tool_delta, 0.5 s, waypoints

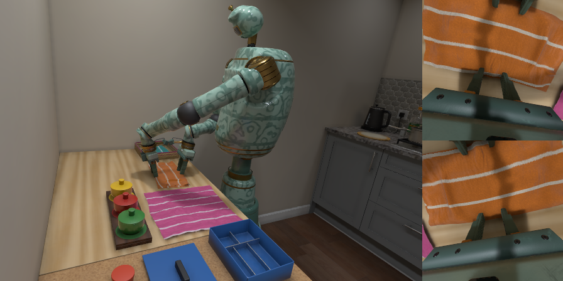R -102 522 1188, -18 98 -11, -43 2 90, 37. L -224 523 1133, 20 98 9, 42 0 -91, 38. Base. Camera 537, 3 28 96, 99 -10 0

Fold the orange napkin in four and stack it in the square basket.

R498506502500500500488 L500495502501500500488 B500500500
